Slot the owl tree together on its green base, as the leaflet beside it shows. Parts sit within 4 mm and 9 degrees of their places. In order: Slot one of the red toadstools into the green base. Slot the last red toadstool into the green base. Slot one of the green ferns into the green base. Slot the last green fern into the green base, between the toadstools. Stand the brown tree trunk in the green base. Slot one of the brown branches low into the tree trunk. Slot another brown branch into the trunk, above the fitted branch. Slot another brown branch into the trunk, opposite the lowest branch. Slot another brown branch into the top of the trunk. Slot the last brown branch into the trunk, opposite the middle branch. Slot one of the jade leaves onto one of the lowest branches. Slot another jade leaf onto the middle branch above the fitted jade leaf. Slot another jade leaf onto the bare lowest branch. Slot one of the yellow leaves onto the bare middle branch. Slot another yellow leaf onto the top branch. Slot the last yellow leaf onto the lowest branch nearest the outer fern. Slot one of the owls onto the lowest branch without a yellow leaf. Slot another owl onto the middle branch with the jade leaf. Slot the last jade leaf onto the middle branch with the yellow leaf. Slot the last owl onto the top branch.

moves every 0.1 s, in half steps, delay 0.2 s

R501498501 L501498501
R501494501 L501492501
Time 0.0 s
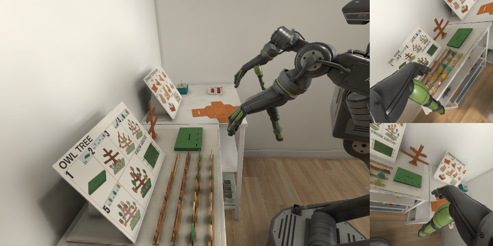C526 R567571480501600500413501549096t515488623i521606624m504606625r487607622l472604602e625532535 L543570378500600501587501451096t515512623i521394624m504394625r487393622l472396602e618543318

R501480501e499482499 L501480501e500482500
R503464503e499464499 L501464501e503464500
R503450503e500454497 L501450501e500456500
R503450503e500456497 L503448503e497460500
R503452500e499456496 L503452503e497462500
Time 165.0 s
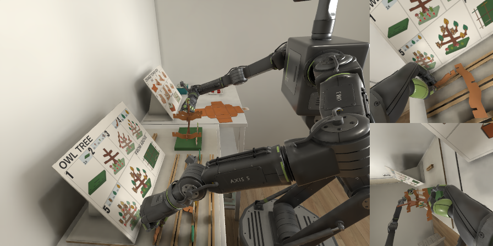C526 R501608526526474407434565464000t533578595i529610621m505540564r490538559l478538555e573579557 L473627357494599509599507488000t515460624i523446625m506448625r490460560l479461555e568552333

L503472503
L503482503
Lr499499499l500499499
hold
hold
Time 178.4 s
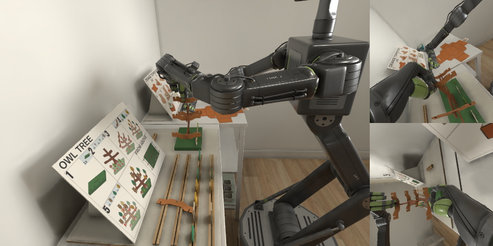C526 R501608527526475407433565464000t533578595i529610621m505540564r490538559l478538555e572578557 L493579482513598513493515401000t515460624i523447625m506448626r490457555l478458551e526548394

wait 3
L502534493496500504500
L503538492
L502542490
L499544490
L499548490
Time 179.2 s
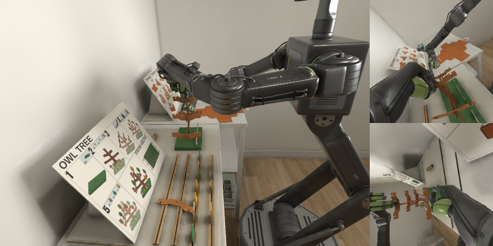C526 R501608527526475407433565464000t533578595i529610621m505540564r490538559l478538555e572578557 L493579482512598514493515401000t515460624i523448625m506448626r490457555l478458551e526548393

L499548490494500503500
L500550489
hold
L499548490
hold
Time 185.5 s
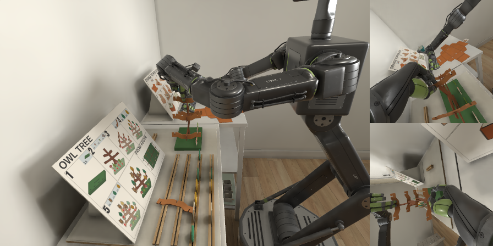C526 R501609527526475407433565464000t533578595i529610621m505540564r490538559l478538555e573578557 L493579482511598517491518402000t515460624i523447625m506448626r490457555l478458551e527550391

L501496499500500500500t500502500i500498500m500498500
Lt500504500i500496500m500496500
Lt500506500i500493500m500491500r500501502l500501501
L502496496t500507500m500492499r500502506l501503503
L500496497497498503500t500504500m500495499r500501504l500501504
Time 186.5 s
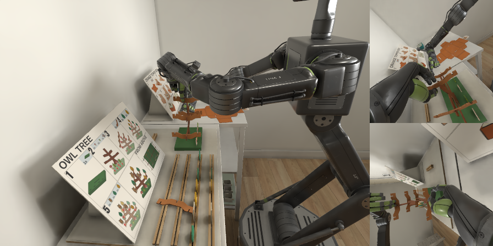C526 R501609527526475407433565464000t533578595i529610621m505540564r490538559l478538555e573578557 L492579482508599510492511401015t515468624i524439625m506438626r490460564l479461558e526547393

L501498499497500503500r500500501
hold
L503496497500500500500
hold
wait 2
Lt500496501i500505500m500506500
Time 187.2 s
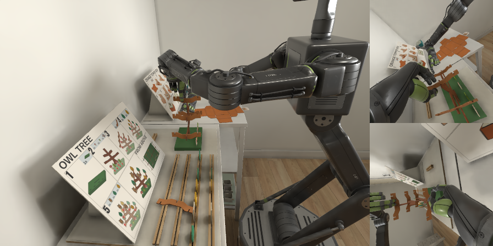C526 R501609527526475407433565464000t533578595i529610621m505540564r490538559l478538555e573578557 L492579482507600508492508401014t515468624i524439625m506438626r490460566l479461559e526545394

hold
Lt500495500i500505500m500506500
Lt500494500i500506500m500506500
Lt500494500i500506500m500506500
Lt500495500
Lt500495498i499503499m500502498
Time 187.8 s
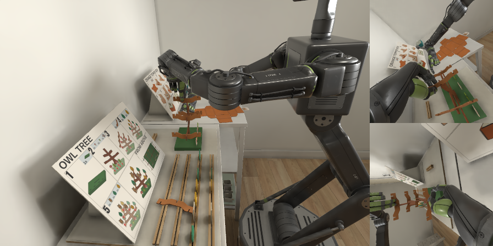C526 R501609527526475407433565464000t533578595i529610621m505540564r490538559l478538555e573578557 L492579482507599508492508401001t515462625i524446626m506447626r490460566l479461559e526545394

Lt501487495i498506497m500505496r500500498l500499498
Lt502480491i498509495m500508494r500500497l500500497
Lt503479491i498510496m499510495l501500497
Lr500500497l501500497
L501498499499504501500t502480492i497510496r500500497
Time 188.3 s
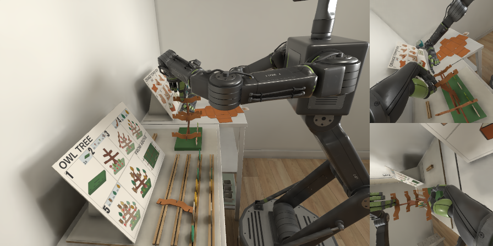C526 R501609527526475407433565464000t533578595i529610621m505540564r490538559l478538555e573578557 L491579482507600508492508401000t515460624i524447625m507447625r490460563l479461557e526545394

L503496500497510503500l500500498
L503498500497510503500m500510495r500500497l500500498
L501504499
L502506496500502500500r500499497l500499498
L502508496
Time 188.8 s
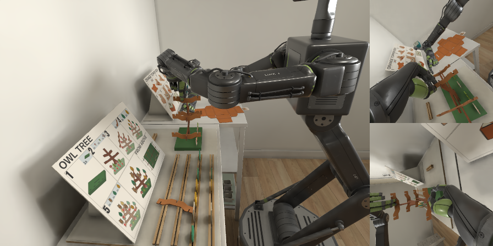C526 R501609527526475407433565464000t533578595i529610621m505540564r490538559l478538555e573578557 L491579482505600506487506401000t515460624i524448625m506448625r490460559l479461554e526545396

L500510497
L500508497t503480492r499499499l500499499
L502506496
hold
Lr500499499l500499499
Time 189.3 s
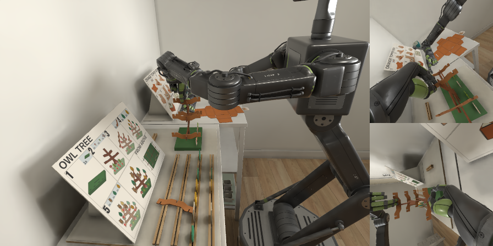C526 R501609527526475407433565464000t533578595i529610621m505540564r490538559l478538555e573578557 L491581482506600506487506401000t515460624i524448625m506448626r490459557l478459552e526546396

L500498497
L500496497
L503494497
hold
hold
hold
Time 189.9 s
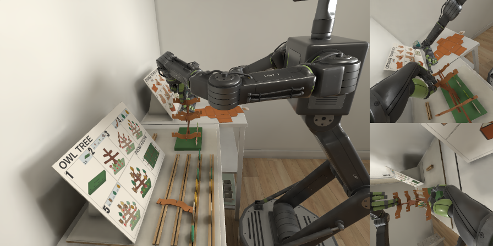C526 R501609527526475407433565464000t533578595i529610621m505540564r490538559l478538555e573578557 L491581482506600505487506401000t515460624i524448625m506448626r490458556l478458551e526546396

hold
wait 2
R514480495505498493500 L501496499500502500500t501490496i499505498m499505497
R526462493509498486500 Lt500499500i500501500m500501500
R539446492511496479500 Lt500502500i500498500m500498500
R547436489512496475500 Lt500504500i500496500m500496500
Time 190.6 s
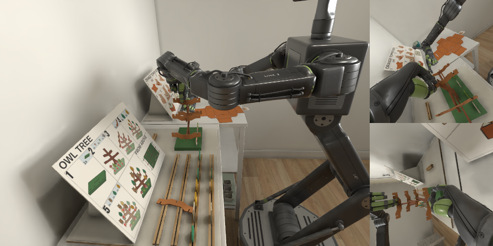C526 R502606526526476406436568465000t533578595i529610621m505540564r490538559l478538555e578577564 L491581482506600505486506401000t515461624i524447625m506448625r490458556l478458551e526546397

R551430488515494472500 L503496497500498500500t500508499i500489500m500490499r500501502l500501501
R550428487517494471500 L502494496t500508500i500491500r500503503l501503503
R550428487515494470500 L494482497t500504500i500494500m500494500r500501506l500501504
R550430487515494470500 L489466497r500501504l500501503
R549430488515494470500 L484456485500502500500r500500503l500499504
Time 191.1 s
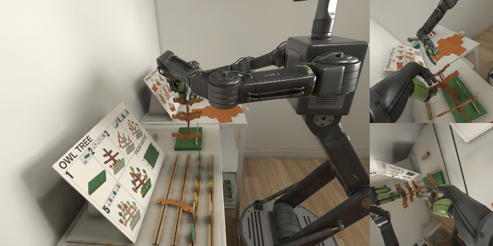C526 R514589524524482405456586473000t533578595i529610621m505540564r490538559l478538555e591565578 L491580482506600505487506401016t515469624i524438625m506438625r490460558l478460553e526545397

R547434489515494472500 L482460465r500500502l501501504
R542442489512494478500 L486488434501504501500r500500502l501501504
R533452489509496481500 L492520409500506503500r500500502e507514437
R526464490508496485500 L497536397499508501500r500500502e513518426
R519474494505496490500e500484503 L497536397499508501500r500500502
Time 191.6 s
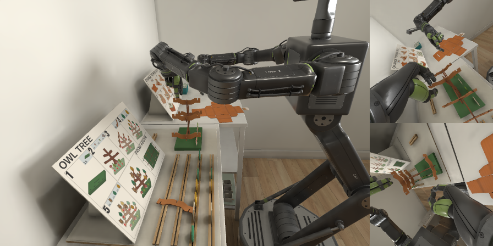C526 R526573522525488404480597483000t533578595i529610621m505540564r490538559l478538555e596555583 L487574473505600505484506401017t515469624i524437625m506437625r490460563l479461559e526543390

R511486498503498494500 L499540398499506501500
L497534399499506501500
L496538398499508501500
L496538398499508501500
L497538399499506501500
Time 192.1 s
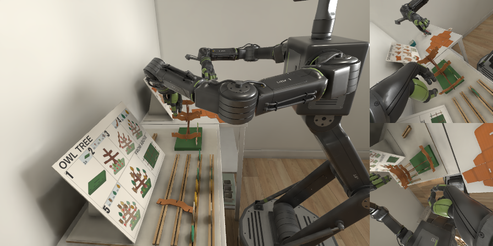C526 R529569521525490404487598486000t533578595i529610621m505540564r490538559l478538555e597552583 L485584445504600504478505403017t515469624i524437625m506437625r490460566l479461559e532549372

L497536399499506501500
L499536398499508501500e518506464
L497536399499508501500e520506468
L496536398499506501500e518506472
L497538399497506500500
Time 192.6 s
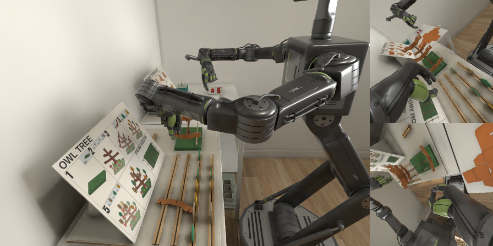C526 R529569521526490404487598486000t533578595i529610621m505540564r490538559l478538555e597552583 L484595418502600503471503404017t515469624i524437625m506437625r490460566l479461559e539553360

L497536402499506501500
L497534405499506501500
L498530415499506501500
L499524428499506501500
L499518446
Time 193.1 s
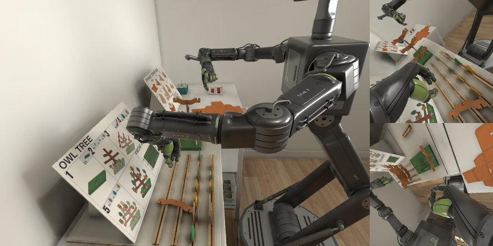C526 R529569521526490404487598486000t533578595i529610621m505540564r490538559l478538555e596552583 L483605391501600502466502406017t515469624i524437625m506437625r490460566l479461559e542555355

L500512462
L501506480500502500500
hold
hold
hold
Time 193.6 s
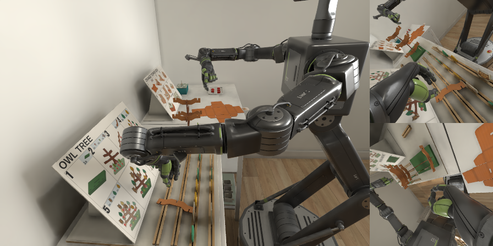C526 R529569521526490404487598486000t533578595i529610621m505540564r490538559l478538555e596552583 L482609380501600502463502407017t515469624i524437625m506437625r490460566l479461559e542556356

hold
hold
R501498499 L503496503
hold
hold
hold
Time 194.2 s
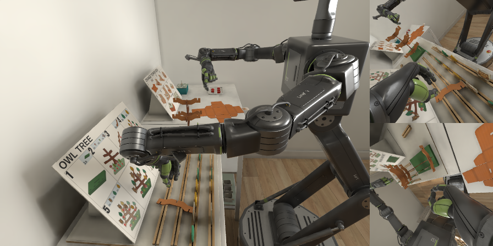C526 R529569520526490404487598486000t533578595i529610621m505540564r490538559l478538555e596552583 L482609380501600502463502407017t515469624i524437625m506437625r490460566l479461559e542556356

Lt500501500i499498500m500501500
Lt500510502i499488503m499508494
Lt500525502i498472502m499518476
Lt500536500i495465500m500519459
Lt500534497i492469496m501509460
Li494482496m501503476
Li496493497m501501491
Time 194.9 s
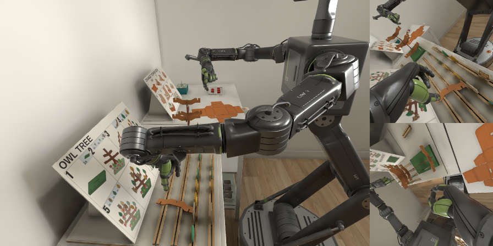C526 R529569520526490404487598486000t533578595i529610621m505540564r490538559l478538555e596552583 L482609380501600502463502407050t515497626i521406627m505457593r490460566l479461559e542556356

Lm500500495
Lm500499496
Rt500498502m500500501 Li500499500
Rt499484516i498499501m500499512r500500501
Rt494457530i497497503m500510540r500500502l500500501
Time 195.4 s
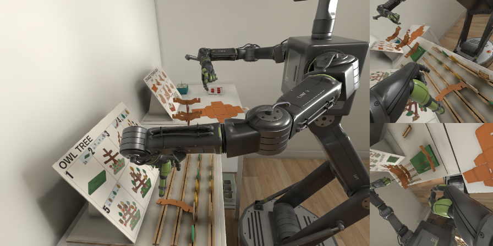C526 R529569520526490404487598486000t533578595i529610621m505540564r490538559l478538555e596552583 L482609380501600502463502407071t515512623i515395623m506457575r490460566l479461559e542556356

Rt489431529i496496503m500541557r500501505l501501503
Rt486427514i496496502m501565547
Rt487447500i498497501m501558523l501500502
Rt491472495m501533504l500500502
Rm500512499r500501501
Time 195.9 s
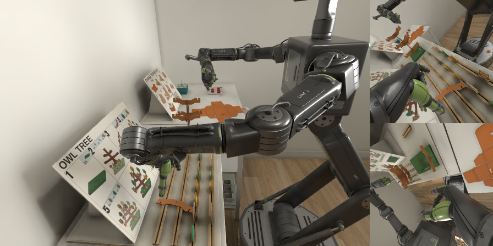C526 R529569520526490404487598486074t521506627i524605625m506585625r490538563l479538557e596552583 L482609380501600502463502407072t515512623i515394624m506457575r490460566l479461559e542556356

Ri500503499m500504500r500501501
Rr500501501l501501501
Rt500499500r500501501
Rr500501501
Rr500501501
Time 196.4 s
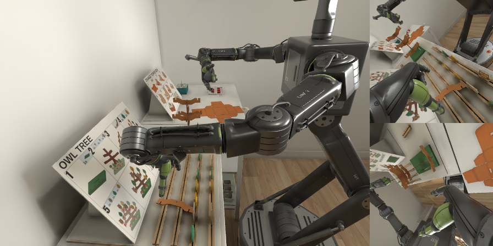C526 R529569520526490404487598486096t515488623i524605625m506607625r490540565l479539559e596552583 L482609380501600502463502407072t515512623i515394624m506457575r490460566l479461559e542556356

Rr500500501
R500496489501500499500t500512502i500488501m500488500 L503502500t500489502i499511502
R496494469503500494500 L503508500
R490494444505498490500t500512501i500488500m500489500 L501512499499500501500t501487501i500513501
R486492423506496486500t500511500i500491500m500489500 L501514499t500491497i500511493
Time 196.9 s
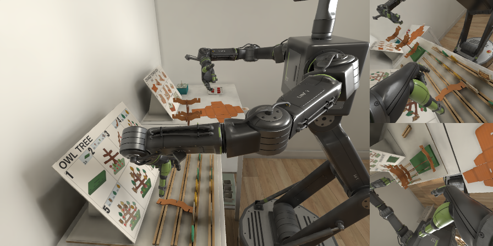C526 R529569519525490404488598487092t515493624i524598626m506601626r490540566l479539560e595552583 L482610380501600501463502407064t515507624i515400625m506457575r490460566l479461559e542556356

R484490412508496485500t500510500i500489500m500488500 L503514500t500491493i500510490
R485488407509498483500t500510500i500489500m500488500 L501514501t500490487i501512483
R484488406509498483500t500510500i500490500m500488500 L501514501t501489484i502510487
R484490406509498483500t500509500i500489500m500488500e433486453 L503514500t501488488i501510492
R484490406508498482500t500509500i500488500m500488500e433484448 L503514500t501491493i501503498
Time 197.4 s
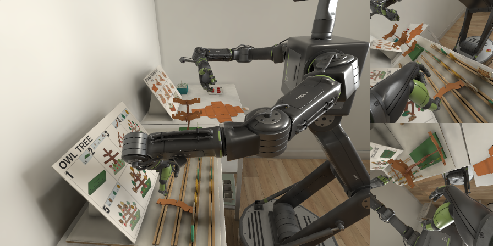C526 R524567497527493404502600494058t515509625i524581626m506583626r490540566l479539560e580552574 L482614380500600501463501407036t515490616i515420612m506457575r490460566l479461559e542558357

R485490407508498482500t500509500i500487500m500487500 L503514500t500497498i500505500
R485492413508496485500t500510500i500494500m500494500 L503514500i500501500
R486494420508496485500t500511500i500494500m500494500 L503514500t500496499i501506498m500500498r500500499l500500499
R489494429506498486500t501505499i500495499m500496499 L503514503499500501500t500497500i500501500m500500499r500500501l500500501
R491494437506500489500t502516495i499489497m500489496r500501498l500500498 L503514503t500494499i501507498m500500499r500499500l500500499
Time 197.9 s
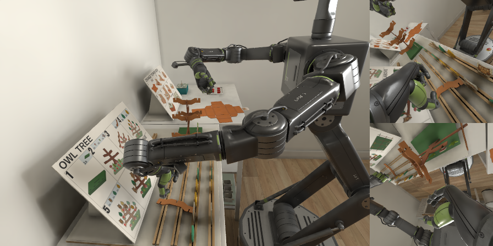C526 R519565472530496405518598502028t515523625i524566626m506567626r490540566l479539560e563549559 L481619380500600501463501407024t516481607i517428608m506457574r490460566l479461559e542560358

R494496452505500493500t500506499i500497499m500497499r499500500l500500499 L503512503t501487496i502513495m500500497r500499498l500499498
R496498466503500494500t501516496i499494498m500494498r500500498l500500498 L503512503t501500500i500498501m500500501r500500501l501500500
R498498480502500496500t499496501i500503501m500503501r500500501l500500501 L503514503t500503501i499494502r500500501l500500501
Rt499494502i501505502m500504502 L504514502
Ri501506502 L504512502499498501500
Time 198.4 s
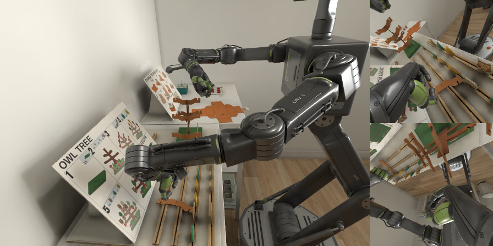C526 R517565458530498405527596507004t516539622i523558624m506559623r490540565l479539558e556547549 L481623380500600500463500407011t517472605i518435606m506457572r490460565l479461558e541562360

L503512500
L503510500
L503508503
L503506503
hold
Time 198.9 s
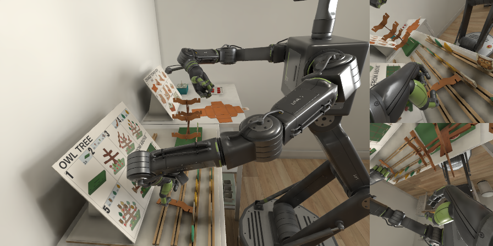C526 R517565457530498405527596507018t515530625i524563626m506563626r490540566l479539559e556547549 L481627380499600500464500407019t517477606i517429607m506457574r490460566l478461560e541563361

hold
hold
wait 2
R503498503 L506496503e496492501
Le496492501
hold
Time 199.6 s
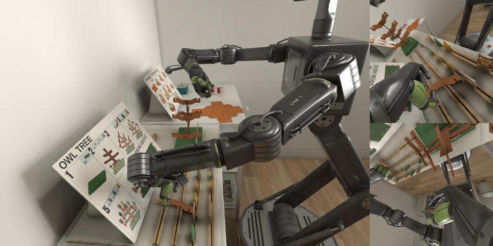C526 R516565457530498405527596507018t515530625i524563626m506563626r490540566l479539559e556547549 L481628380499600500464500407019t517477606i517429607m506457574r490460566l478461560e541563361

L503496503
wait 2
L503500503
L504504502
L504506502
L504506502
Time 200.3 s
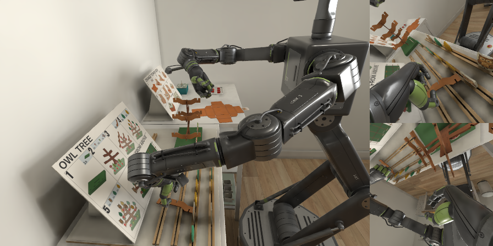C526 R516565458530498405527596507018t515530625i524563626m506563626r490540566l479539559e556547549 L481629380499600500464500407019t517477606i517429607m506457574r490460566l478461560e541563361

L503508503
L504508502501500501500
L504508502
L504506502
L503506503
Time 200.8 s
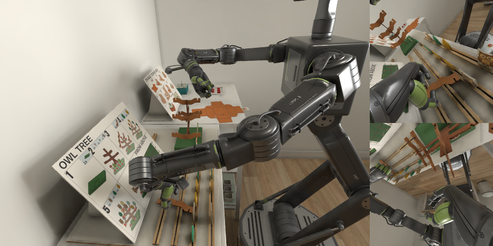C526 R516565458530498405527596507018t515530625i524563626m506563626r490540566l479539559e556547549 L481632380499600500464500407019t517477606i517429607m506457574r490460566l478461560e541564362

L504506502
L504506502
L503506503
L503506503
L504504502
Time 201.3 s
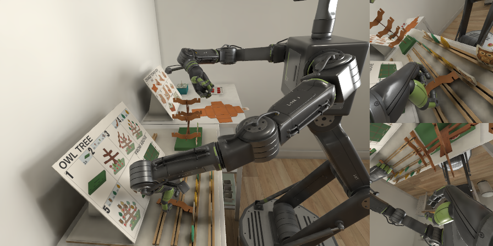C526 R516565458530498405527596507018t515530625i524563626m506563626r490540566l479539559e556547549 L481634380499600501464500407019t517477606i517429607m506457574r490460566l478461560e540566363

hold
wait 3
L504498502
L504500502
L506502503
hold
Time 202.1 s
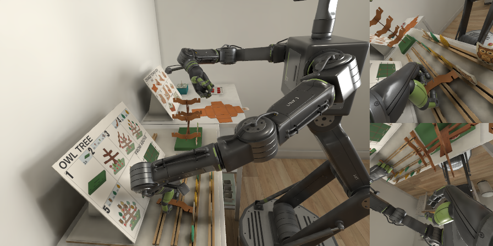C526 R516565458530498405527596507018t515530625i524563626m506563626r490540566l479539559e556547549 L481635380499600500464500407019t517477606i517429607m506457574r490460566l478461560e540566364

L504498502
hold
hold
Lt501495500i500505500
hold
hold
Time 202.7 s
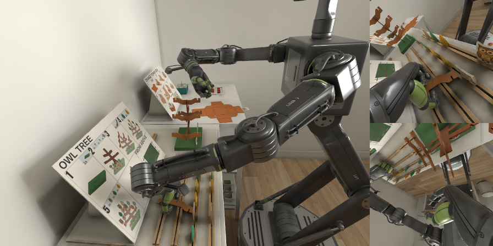C526 R516565458530498405527596507018t515530625i524563626m506563626r490540566l479539559e556547549 L481636380499600500464500407018t516477606i517430607m506457574r490460566l478461560e540566364

Li500505500
Lt500498500
Lt500498500i501505500
Lt500497500i501505500
Lt500501500i500501500
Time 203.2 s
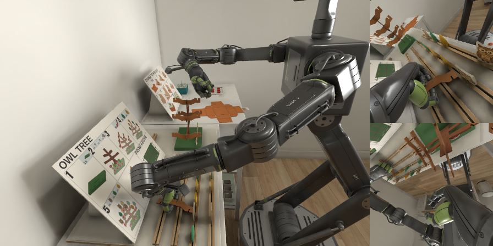C526 R516565458530498405527596507018t515530625i524563626m506563626r490540566l479539559e556547549 L481636380499600500464500407010t518472607i518437608m506457574r490460566l478461560e540566364

Lt500498499i500502499m500500499r500500499l501500499
Lt500497498i500503498m500500497r500500497l501500497
Lt500498499i500501499
Lt500498499i501503499m500500497r500500497
Lm500500497r500500497l500499498
Lm500500497
Lr500499498
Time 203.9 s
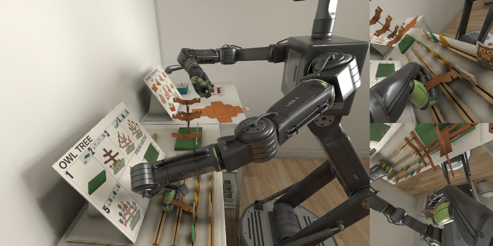C526 R516565458530498405527596507018t515530625i524563626m506563626r490540566l479539559e556547549 L481636380499600500464500407009t518471606i518437608m506456571r490460563l479461557e540566364

L504496502
L504492502
L504484502
L500476503
L497472503
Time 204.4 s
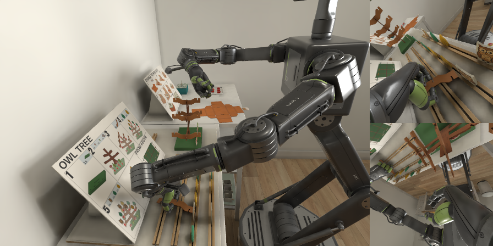C526 R516565458530498405527596507018t515530625i524563626m506563626r490540566l479539559e556547549 L481635380499600500464500407008t518470606i518437608m506456568r490459561l479460555e540566363

L495468507
R503498503 L495466507
L498464504
L500464503
L501466501
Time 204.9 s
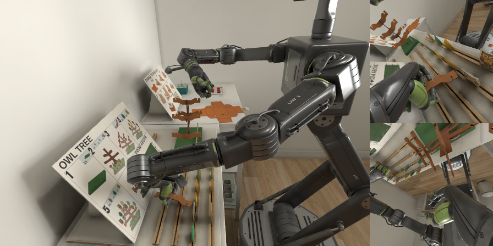C526 R516565458530498405527596507018t515530625i524563626m506563626r490540566l479539559e556547549 L480628381499600500464500407008t518470606i518437608m506457568r490459561l479460555e540563362

L504468502
L504472502
L504476502
L504482502
L504486502
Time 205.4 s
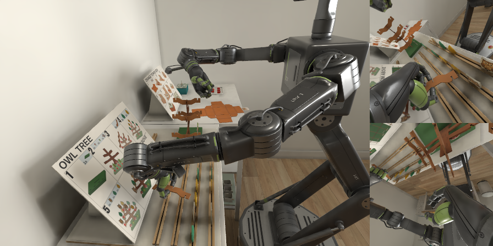C526 R516565458530498405527596507018t515530625i524563626m506563626r490540566l479539559e556547549 L479620381499600501464500407008t518470606i518437608m506457568r490459561l479460555e540560360

hold
hold
hold
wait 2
L512484516497492497500
L523468533497484494500
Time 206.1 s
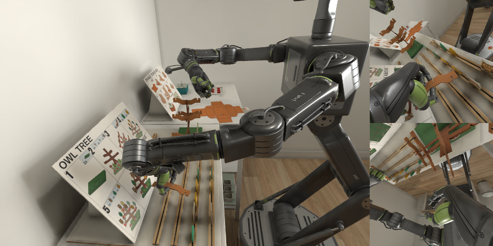C526 R516565458530498405527596507018t515530625i524563626m506563626r490540566l479539559e556547549 L480618381499600501464500407008t518470606i518437608m506457568r490459561l479460555e541559359

L532452547497476494500e526482457
L540442555498470491500e530478456
L543438561498468491500e530480462
L543436564498466491500e525478468
L543436564498466489500i500505498m500500499r500500499l500500499
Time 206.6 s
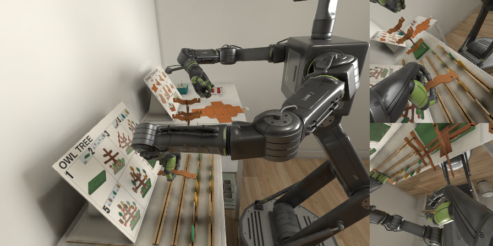C526 R517565458530498405527596507018t515530625i524563626m506563626r490540566l479539559e556547549 L487608392505600498483499402008t518470606i518437608m506457568r490459561l479460555e548555348

L543436564498466489500t500498499m500499498r500499498l500499498
L543436564498466489500t501497499i501506497
L543436564499464490500m500500497r499499498l500499498
L543436564498464491500m500500497r499499498l500499498
L543436564496466490500r500499498
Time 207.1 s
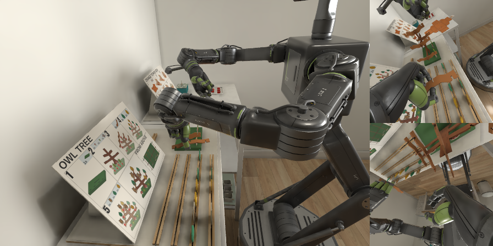C526 R516565458530498405527596507018t515530625i524563626m506563626r490540566l479539559e556547549 L498591409515599499514497401009t518470607i518438608m506456566r490458559l478459553e553549343

L543436561498466489500m500499498r500499498
L543438561498466489500e488470508
L541440563496466490500
L537444561498470491500
L520460560499478493500
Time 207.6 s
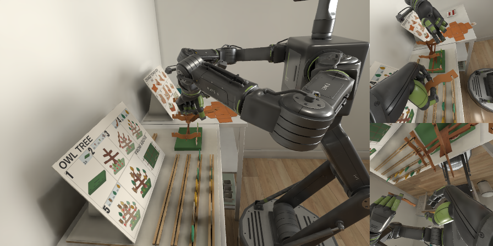C526 R516565458530498405527596507018t515530625i524563626m506563626r490540566l479539559e556547549 L509575425524597502543492410009t519470607i518438607m506455563r490457556l478458552e550542345

L505478558499488496500
L494492546t499497498i500505498
L494498532t499499499i500503499m500500501r500500501
L498500518m500501503r500501502l501501502
Lm500501504r500501503
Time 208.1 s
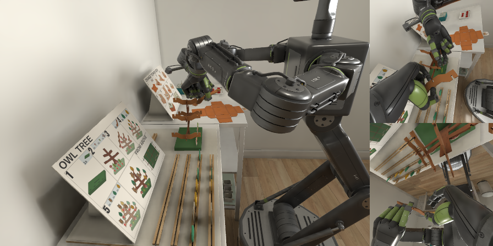C526 R516565458530498405527596507018t515530625i524563626m506563626r490540566l479539559e556547549 L512568439528596504554488417009t519470607i518438608m506455563r490457556l478458552e543539352

Ll501501502
hold
hold
hold
hold
